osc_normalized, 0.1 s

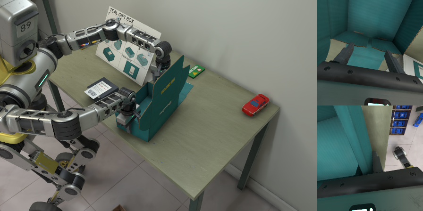R 471 -7 810, 1 1 -100, -37 -93 -1, 13. L 578 237 881, 1 0 -100, -94 35 -1, 80. Base. Camera 757 -821 1818, -13 69 -71, 98 18 -1

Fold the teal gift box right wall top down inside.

[-0.001, -0.001, -0.004, 0.000, 0.000, 0.000, 0.90, 0.000, 0.000, 0.000, 0.000, 0.000, 0.000, -0.49, 0.000, 0.000, 0.000]
